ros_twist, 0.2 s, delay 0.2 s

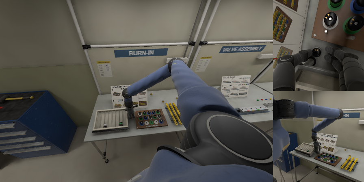R 666 -378 35, 20 -19 -96, -91 31 -26, 38, tips 0 -31 176, 15 30 178, -15 30 178. Base. Camera 125 -59 888, 62 -45 -64, -59 -81 0

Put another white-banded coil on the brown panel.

twist: {linear: {x: 0.010, y: 0.001, z: -0.020}, angular: {x: 0.36, y: 0.40, z: 0.00}}
gripper: {position: 0.044}
thumb: {thumb_x: 0.000, thumb_y: 0.000, thumb_z: 0.000}
index: {index_x: 0.000, index_y: 0.000, index_z: 0.000}
middle: {middle_x: 0.000, middle_y: 0.000, middle_z: 0.000}
cmd_vel: {linear: {x: 0.000, y: 0.000}, angular: {z: 0.00}}
